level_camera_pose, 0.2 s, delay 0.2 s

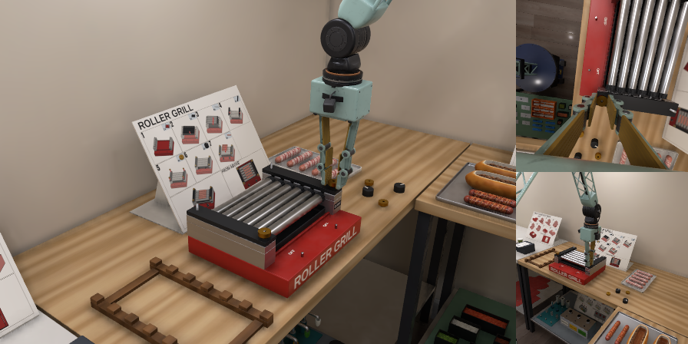R 195 542 1149, 0 100 0, -81 0 58, 27. Base. Camera 688, 1 42 91, 100 -1 0
R549636537500600500419500558027 B500500500

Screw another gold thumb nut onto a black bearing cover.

R549636537500600500473500596001
